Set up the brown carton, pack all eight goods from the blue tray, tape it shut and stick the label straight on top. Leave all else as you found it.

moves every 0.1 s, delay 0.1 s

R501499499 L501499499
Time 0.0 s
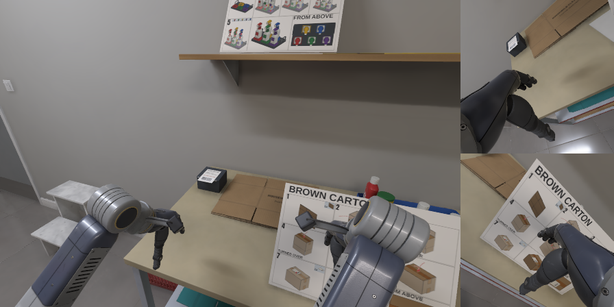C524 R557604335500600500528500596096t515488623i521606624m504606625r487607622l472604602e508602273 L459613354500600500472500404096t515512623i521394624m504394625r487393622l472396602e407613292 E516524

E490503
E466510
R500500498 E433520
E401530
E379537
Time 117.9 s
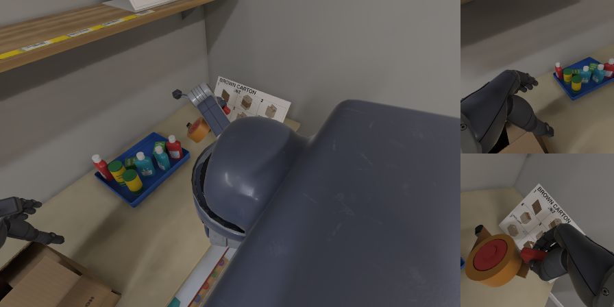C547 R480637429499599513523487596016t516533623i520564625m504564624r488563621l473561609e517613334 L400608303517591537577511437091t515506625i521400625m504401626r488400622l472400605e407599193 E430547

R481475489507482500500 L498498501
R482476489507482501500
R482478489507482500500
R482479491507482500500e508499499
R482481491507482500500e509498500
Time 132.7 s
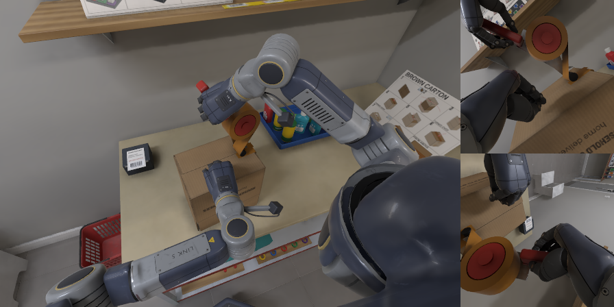C550 R493590365491564577419539457016t514531623i521561624m504564624r487565623l472565610e580585325 L494631344484577562519564426000t512453620i524451625m503448626r487449622l472447609e433616263 E471550

hold
hold
hold
L499501500
Rt510534484 L498507506m501501500
R498504499 L498514510
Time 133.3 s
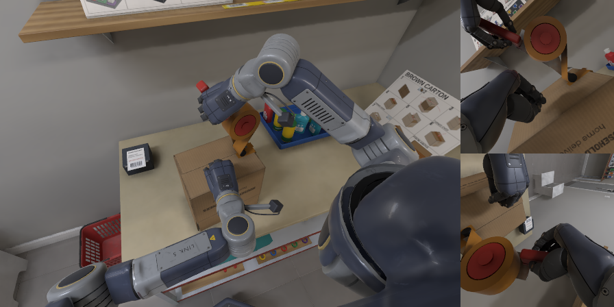C550 R493590365491564577419539457016t514531623i521561624m504564624r487565623l472565610e580585325 L494631344484577562519564426000t512454620i524451625m503448626r487449622l472447609e434616263 E471550

R486504492 L499517507
R475504485 L499517502m500501499e500501499
R480503487 L499510499i500499500e499500500
R491503494 L498505498t501499501i499503499m500502499r500504500l500504500e499500500
hold
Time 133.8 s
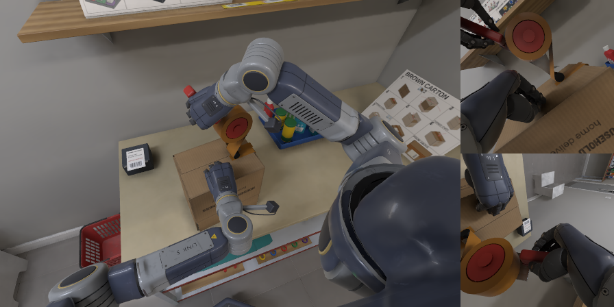C550 R486591361491563577419540458017t515530623i521560624m504563624r487564623l472565610e575583328 L493638347484576563519565426000t512453620i524450626m503447626r487449622l472447609e434616263 E471550

R500502499 Lt501499501i498503499
Lt502500501i498504498
R498502500 Lt502500501m501504498r500502499
R495503499
R482503492499501501500
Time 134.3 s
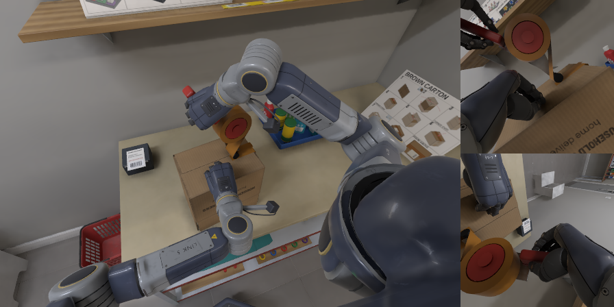C550 R486591361491563577419540458017t515530623i521560624m504563624r487564623l472565610e575583329 L493638347484576563519565426000t512451621i523450625m503446626r487452622l472451609e434616263 E471550

R468503484499500500500 Li498505499
R460503480499500500500 Lt503500501r501502499
R460504479500500500500e466490516
R461504478500500500500 Li498506498
R463503478500500500500i500486495m500496498r500493498
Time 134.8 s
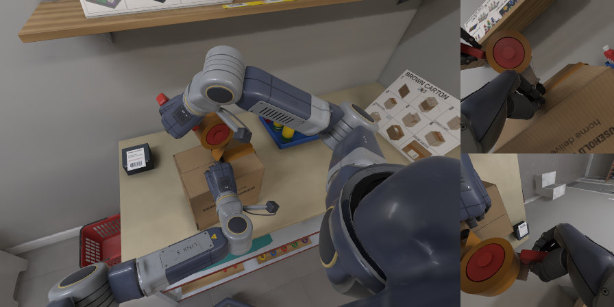C550 R471591354493562578420544459017t515530623i521560624m504563624r487564623l472565610e560578337 L493638347484576563519565426000t513451621i522449626m503446626r487452622l472451609e434616263 E471550

R465503479
R466503480499500501500
R467503480499500500500
R469504481500500500500t511535483
R471504482500500499500r501493497
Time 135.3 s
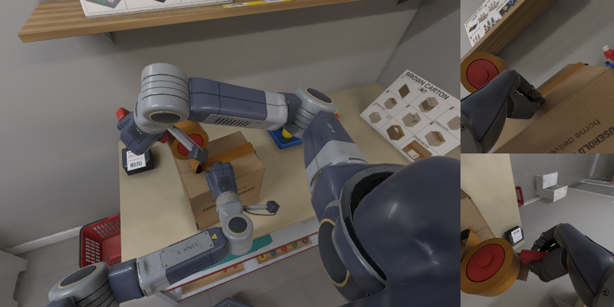C550 R454592344495561579422547459017t515530623i522560624m503563624r487564623l472565610e539573341 L494638347484576563519565426000t512451621i521449626m503446626r487452622l472451609e434616263 E471550

R472505483500501498500
R474508484501501497500l502497499e468492496
R476510485502500495500i498486494r501494498
R480510488503500494500t510536484
R484510490503500493500
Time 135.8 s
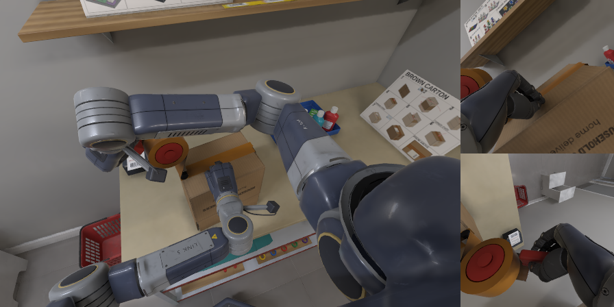C550 R438594336501556583427557462017t515530623i522560624m503563624r487564622l473565609e519567340 L494638347484576563519565426000t512451621i521449626m503446626r487452622l472451609e434616263 E471550

R486510491503501492500t510536483l501498499
R487510491504501492500
R487511492504500491500
R488511493505500490500t509534484i499483494m500495498l500498500
R488508493506500490500t498529486i499471489m500493498r500497499l499500500
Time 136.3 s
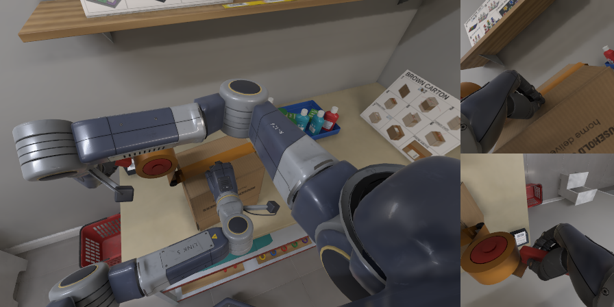C550 R431600331511547587439573468014t525536622i521567626m503562624r488559621l474564608e504564334 L494638347484576563519565426000t512451621i521449626m503446626r487452622l472451609e435616263 E471550

R488507492507500488500t488521491m501494499r500498499
R486510491508500486500t486519491i502467487m501494498
R486510491508500486500t484519491i505468487r500499500
R492506493505500491500t482520491i504470488m501498499
R498501496t482523490i501469488
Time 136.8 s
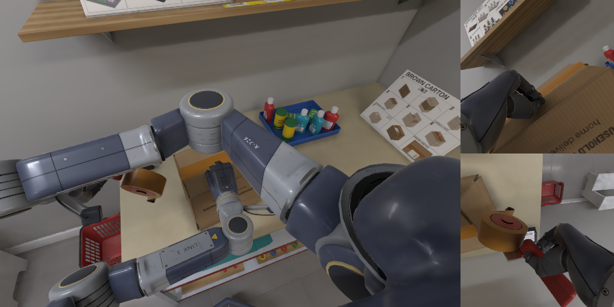C550 R424605328520532593457588479007t532540621i518568626m504557622r488556620l473564608e489563323 L494638347484576563519565426000t512451621i521449626m503446626r487452622l472451609e435616263 E471550

Rt481526488i498474491r500499500
Rt485533484i492478492
R500499500500500499500i493482493r500497499
R500499500501500498500i496479492
R500500497502496498500t490534484i497477491
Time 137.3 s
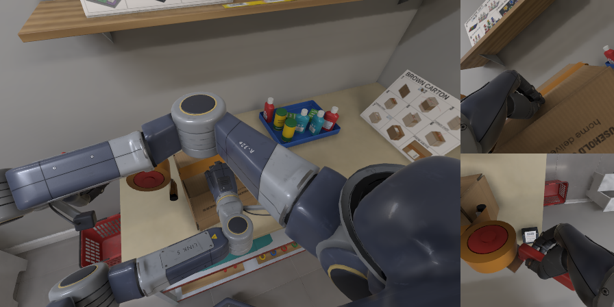C550 R423606327521530593459589481015t522532624i523564626m504560623r488556620l473564608e487564321 L494638347484576563519565426000t512451621i521449626m503446626r487452622l472451609e434616263 E471550

R500503495504490497500
R500505495505487496500e503498503
R500505495505486496500t489532484i500475490m500492497e504497504
R499504495505485496500e507498506
R499504495505485496500e507499506
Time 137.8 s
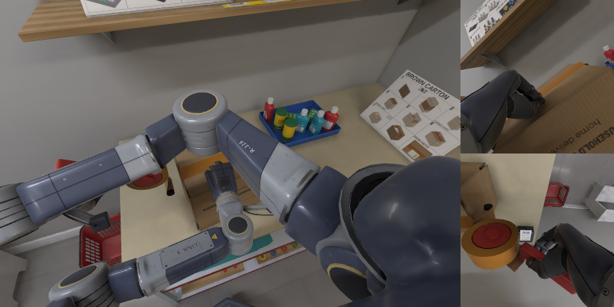C550 R422607326505523597466592480014t522534624i520565626m504560624r488556620l473564608e488563323 L494638347484576563519565426000t512451621i521449626m503446626r487452622l472451609e435616263 E471550

R500507497504489497500t488532484
R502511499502495498500
R504509501501499498500
R507503503502500497500
R509496504504500494500
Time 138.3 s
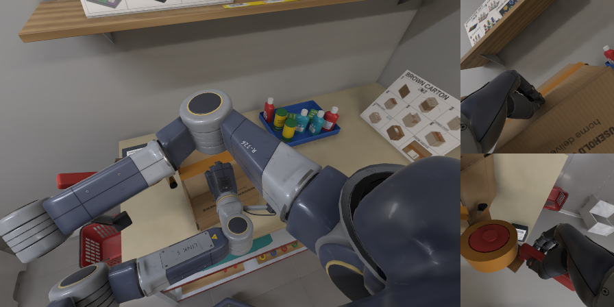C550 R422612325490518598473594480015t521533624i522565626m504561624r487557620l473564608e491565325 L494638347484576563519565426000t512451621i521449626m503446626r487452622l472451609e435616263 E471550

R509490504505500491500
R507494502505500492500
R505508501
R503518501
R503522501
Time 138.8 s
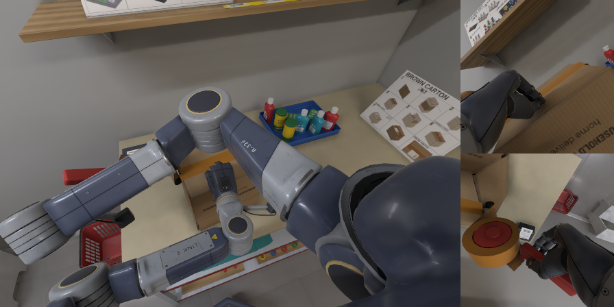C550 R425610327491514599482597485015t521533624i521565626m504560624r488555620l473564608e491564325 L494638347484576563519565426000t512451621i521449626m503446626r488452622l472451609e435616263 E471550

R503519501
R503512501
R503503501499500501500e502499502
R504496501496500507500e510497509
R504492501494501511500e516498513
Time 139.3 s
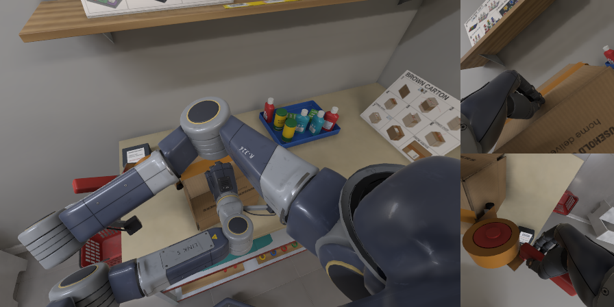C550 R426619327491515599480597484015t521533624i521565626m504560624r488555620l473564608e491568325 L494638347484576563519565426000t512451621i521449626m503446626r488452622l472451609e435616263 E471550

R504491501493501512500e519500514
R502487500493500514500e520498514
R499480499492500516500
R495470497492500515500
R493460495493500511500
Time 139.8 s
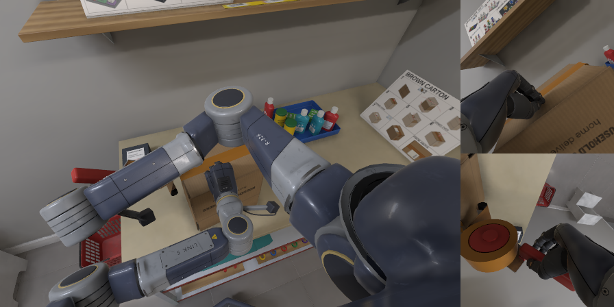C550 R426613327486526596456585470015t520533624i522565626m504561624r487557621l473564608e502567332 L494638347484576563519565426000t512451621i521449626m503446626r488452622l472451609e435616263 E471550

R494457495496500508500
R499461498497500506500
R504466501498500505500t489533483i498477491m501491496e511486507
R505468502498500504500e510485506
R507468503498500504500
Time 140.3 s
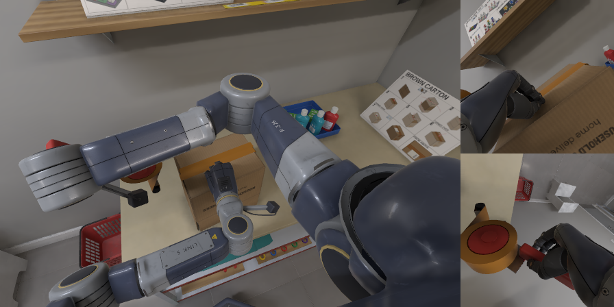C550 R425593326480533593442572462015t519533624i522565626m504561624r487557621l473564608e507561335 L494638347484576563519565426000t512451621i521449626m503446626r488452622l472451609e435616263 E471550

R509467504498500504500
R511468506498501504500
R512468506498500504500
R510475504499500503500
R505487501
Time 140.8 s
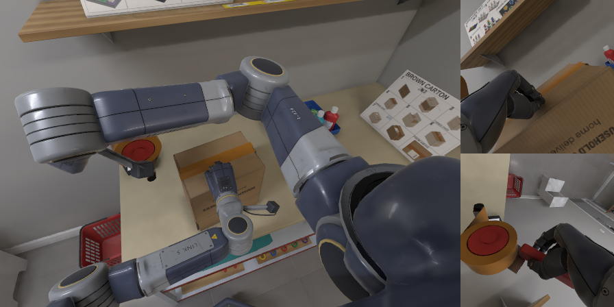C550 R429578329478535591436565459015t518533624i521565626m504561624r487558621l473564608e514556338 L494638347484576563519565426000t512451621i521449626m503446626r488452622l472451609e435616263 E471550

hold
hold
hold
hold
R501499499
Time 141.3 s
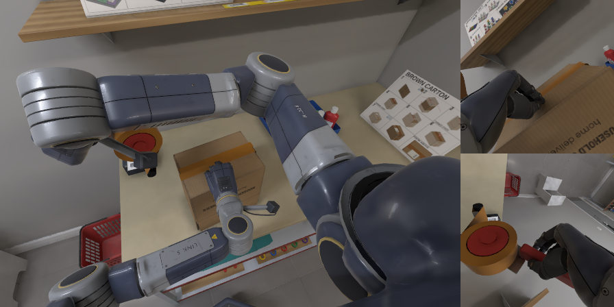C550 R430573330477536591435564459015t518533624i521564626m504562624r487558621l473564608e515555339 L494638347484576563519565426000t512451621i521449626m503446626r488452622l472451609e435616263 E471550

R502500500
R502500500500500500500
hold
hold
R508505504501501496500
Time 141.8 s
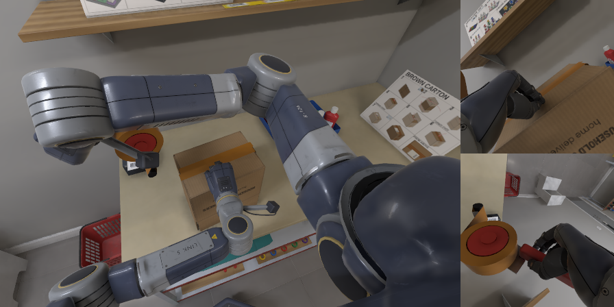C550 R431573330477536590434563458015t518533624i521565626m504562624r487558621l473564608e516555339 L494638347484576563519565426000t512451621i521449626m503446626r488452622l472451609e434616263 E471550

R516511509502502492500e511498504
R520514512502503490500e512497504
R521513512502503491500
R524511513501502494500
R528508514
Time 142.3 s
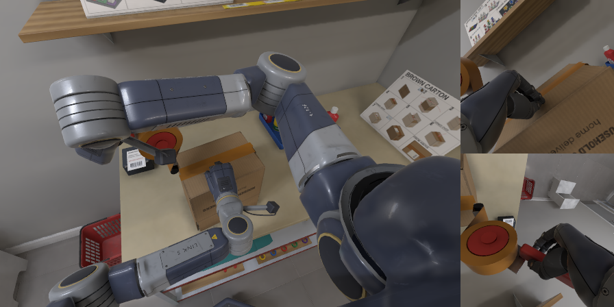C550 R439579335485536592441571462015t518533624i521565626m504562624r487558621l473564608e521555340 L494638347484576563519565426000t512451621i521449626m503446626r488452622l472451609e434616263 E471550

R530507515
R530508514
R527514512500500501500
R521520510499500503500e534518499
R511517505496501507500e530520498
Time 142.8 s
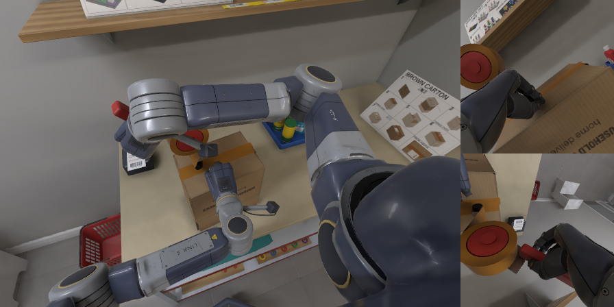C550 R455587344485537592441571462015t517533624i521565626m504562624r487558621l473564608e539562343 L494638347484576563519565426000t512451621i521449626m503446626r488452622l472451609e434616263 E471550

R501510500494501510500e521521497
R492504495496500507500e505513499
R486502491e489503502
R478502487501500499500i499480492m501490495r502493498e473496503
R472502484502500497500e464493503
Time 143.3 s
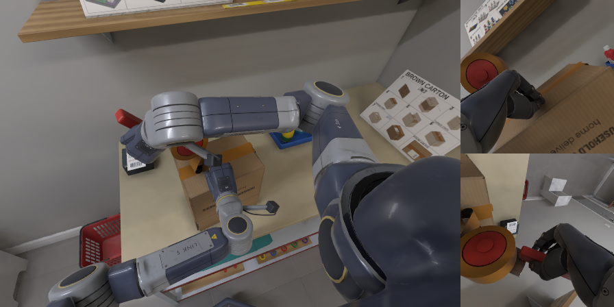C550 R453591343481541589433561458016t514532624i521563625m504562624r487561622l473564608e545570342 L493638347484576563519565426000t512451621i521449626m503446627r488452622l472451609e434616263 E471550

R471502483502500496500
R474502485502500496500
R485501490
hold
Rt494533484
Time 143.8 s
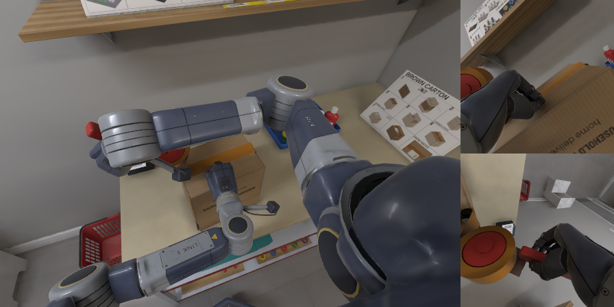C550 R441593336483539590436565459016t514532624i521563625m505562624r488561622l473564608e528566341 L494638347484576563519565426000t512451621i521449626m503446626r488453622l472451609e435616263 E471550

hold
R499500498500500499500
R491504493502500496500
R483508487504500493500
R482509487505500491500
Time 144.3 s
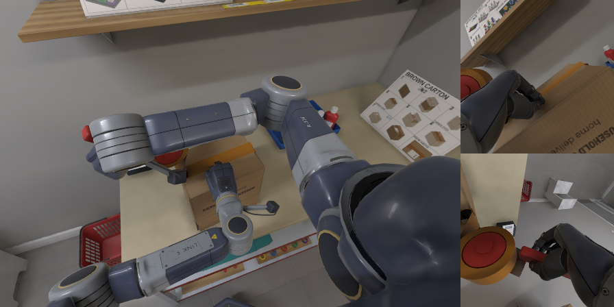C550 R440594335483539591437567460016t514532624i521563625m505562624r488561622l473564608e525566341 L493638347484576563519565426000t512451621i521449626m503446627r488453622l472451609e434616263 E471550

R485508490505500490500
R487507492505500490500t496533484r500491497
R488508492506500489500
R488509492506500489500
R488509492506500488500
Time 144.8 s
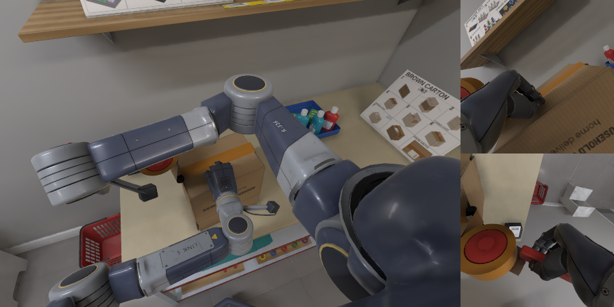C550 R431599330490531594453582468016t515531624i521563625m505562624r487559621l473564608e508563336 L494638347484576563519565426000t512451621i521449626m503446626r488453622l472451609e435616263 E471550

R488508492507500487500
R488508492507500487500
R487510492508500486500e471496479
R487511492508500485500e473497478
R492506494505500490500
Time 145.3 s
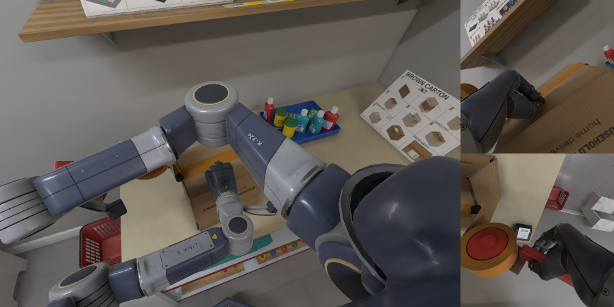C550 R425604327497522597472593478016t515531624i521563626m505561623r487558621l473564608e493562326 L494638347484576563519565426000t512451621i521449626m503446626r488453622l472451609e435616263 E471550

R498502497
hold
hold
hold
Rt495533484i499479491
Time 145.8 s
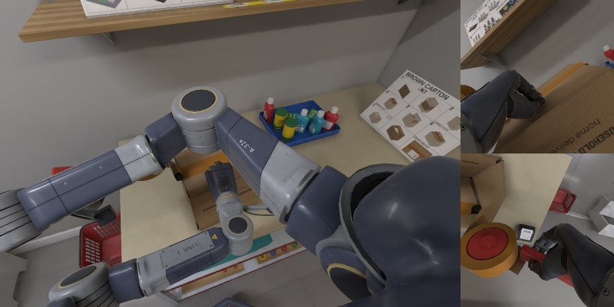C550 R423606326498518598479596482016t515531624i521563626m505561623r487558621l473564608e488562322 L494638347484576563519565426000t512451621i521449626m503446626r488453622l472451609e435616263 E471550

R498502498502501501500
R494509497502504505500
R495514497502504506500
R499515499
R504510501
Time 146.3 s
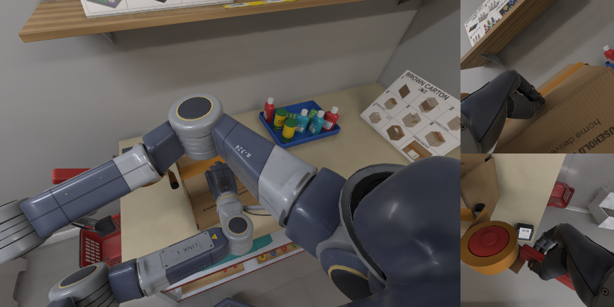C550 R421610325501517599472595485016t517531624i520564625m505561623r488557621l473564608e487564321 L494638347484576563519565426000t512451621i521449626m503446626r488453622l472451609e435616263 E471550

R508503503502500497500
R509496504504500494500
R509490504505500491500
R508495503504500491500
R505508501i500476491
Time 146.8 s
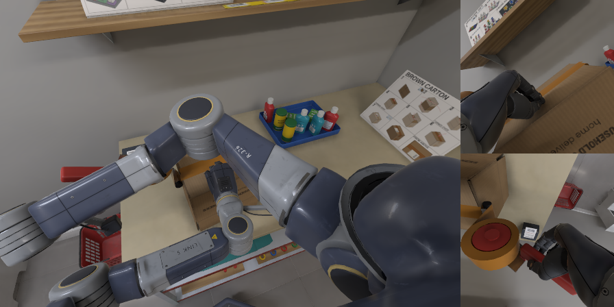C550 R425610327502512599480597489016t519532624i520564625m505560623r488555620l473564608e487565321 L494638347484576563519565426000t512451621i521449626m503446626r488453622l472451609e435616263 E471550

R503519500
R502523500e499510497
R502518500t490533484e497507496
R502511500e499504498
R502505500
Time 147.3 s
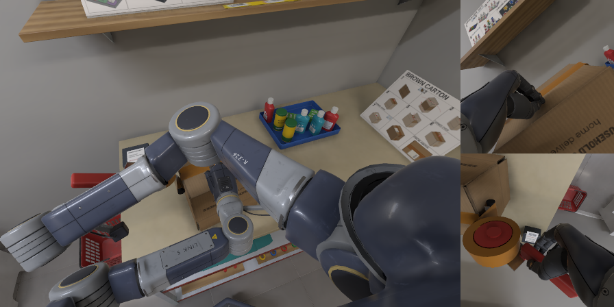C550 R425619327503511599481598490016t519532624i520565625m505560623r488554620l473564608e487568320 L494638347484576563519565426000t512451621i521449626m503446626r488453622l472451609e435616263 E471550

hold
hold
hold
R503496501498500504500
R504492501495500510500
R504490501493500513500
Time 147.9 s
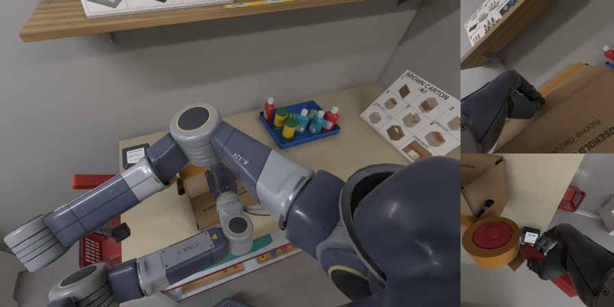C550 R425620328502513599478597488016t519532624i520564625m505560623r488554620l473564608e488569321 L494638347484576563519565426000t512451621i521449626m503446626r488453622l472451609e435616263 E471550

R503490501493500513500
R500484500493500515500
R497476497492500516500
R495465495493500513500e512487510
R494457495495500510500e506483506
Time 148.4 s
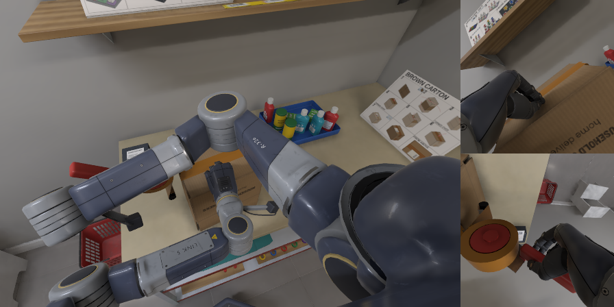C550 R425612327496528596452584474016t518532624i521564625m505560623r488556620l473564608e498568330 L494638347484576563519565426000t512451621i521449626m503446626r488453622l472451609e435616263 E471550

R497459497496500507500e507484506
R502465500497500505500e507487505
R505467502498500504500e509488506
R506468502498501504500t491534484i499478491r501496499e509488506
R508468503498501504500e511487506
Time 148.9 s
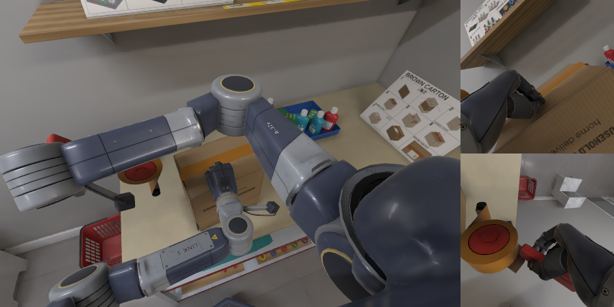C550 R424593327491535593440573467016t517531624i521564625m505561623r488556620l473564608e503561333 L494638347484576563519565426000t512451621i521449626m503446626r488453622l472451609e435616263 E471550

R510467504498500504500
R512468505499500504500
R512471505499500504500
R508481503499500502500
hold
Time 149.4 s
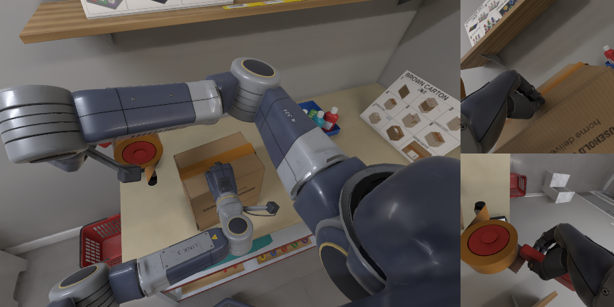C550 R430576330488538592433565464016t516531624i520563625m505561623r488557621l473564608e510555337 L494639347484576563519565426000t512451621i521449626m503446626r488453622l472451609e435616263 E471550

hold
hold
hold
R521498513500499503500
R542496527500498506500e557513518
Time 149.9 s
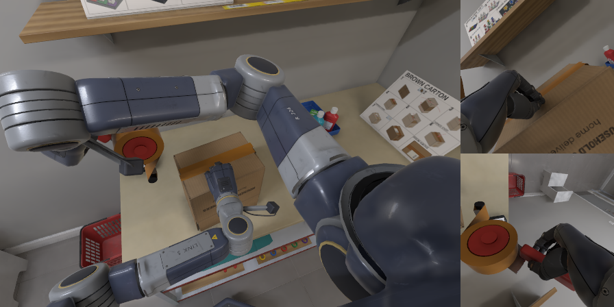C550 R430575330488539591433565464016t516531624i520563625m505561623r488557621l473564608e511555337 L494639347484576563519565426000t512451621i521449626m503446626r488453622l472451609e435616263 E471550

R552495533500498506500e568514515
R551496532500498506500e570518508
R549496531500499505500e569522501
R548496531500499505500e566524492
R547496531500499504500e565525486
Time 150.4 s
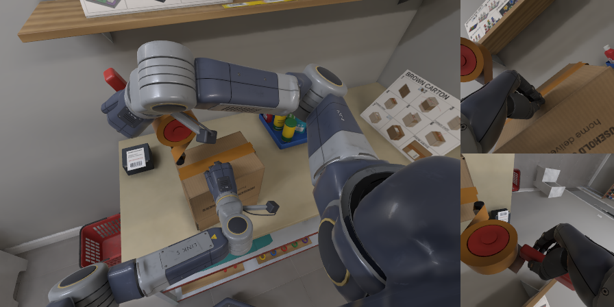C550 R455572346480537590427556460016t516531624i520563625m505561623r488557621l473564608e545564342 L493638347484576563519565426000t511451621i521450626m503446627r488453622l472451609e434616263 E471550

R548496530500499504500e558525479
R549496530499500504500e551525475
R549497529499500503500e546523472
R548498529499500503500e538521471
R548499529498501503500i500479492m499491496r501494498e530520472
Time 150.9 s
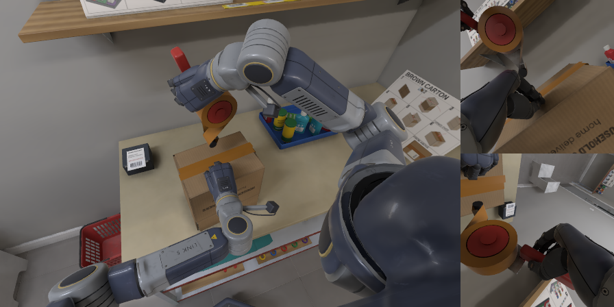C550 R481571364474537589423548458016t516531624i520563625m505561623r488557621l473564608e576578330 L493638347484576563519565426000t511451621i521450626m503446627r488453622l472451609e434616263 E471550

R549500528497501502500e525518474
R550502527497501502500e521516475
R550505526497502503500i499481493e516516476
R549508525496502504500e511516479
R548513523496501506500e508516479
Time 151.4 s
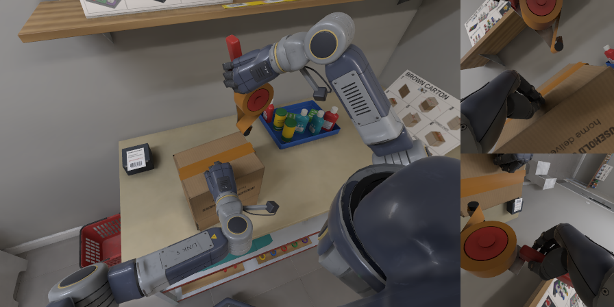C550 R509573379473540587419540457016t515531624i523563625m503561623r489558622l473564608e589588315 L493638347484576563519565426000t511451621i521450626m503446627r488453622l472451609e434616263 E471550

R547519521495501507500e505518480
R546526518494501509500e501520481
R543532514493500512500e498521482
R539538511492499514500e494522484
R535543508492499515500t496535484i497483494m501492497r500492496e492520487
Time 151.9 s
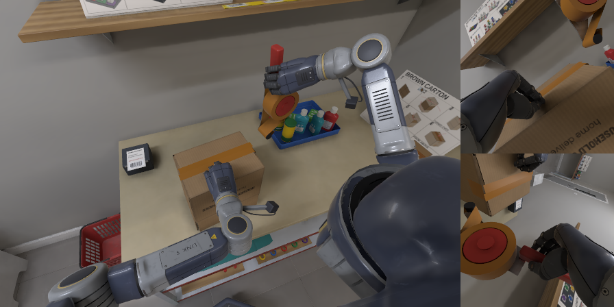C550 R535586391466545583413520454016t514530624i523562625m503561623r489559622l473564608e590599304 L493638347484576563519565426000t511451621i521450626m503446627r488453622l472451609e434616263 E471550

R532546506492498516500e491517491
R528544504492498515500e491512496
R516527501495499509500i499481493m501491496e495506499
Re499501500
R499498498
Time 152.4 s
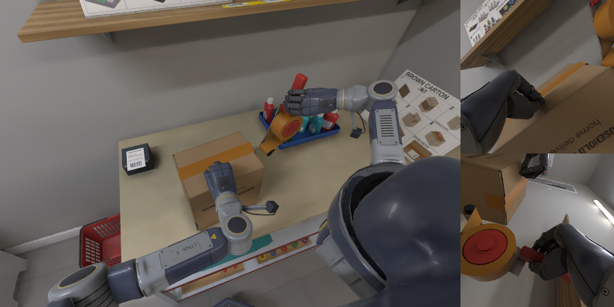C550 R549607394452545575413490451016t514530624i521562625m504561624r488559621l473564608e586607299 L493638347484576563519565426000t511451621i521450626m503446627r488453622l472451609e434616263 E471550

hold
Rt498535484i498483493
hold
hold
R499497499
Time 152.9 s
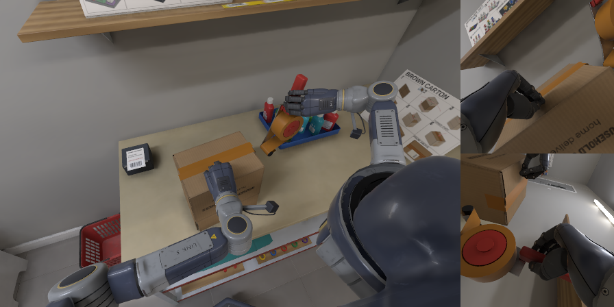C550 R550608394452545575413489451016t514530624i522562625m504561624r488559621l473564608e586607299 L493638347484576563519565426000t511451621i521450626m503446627r488453622l472451609e434616263 E471550

R499497499500500501500
Rt499535484i499482493
hold
hold
R500499495496503506500
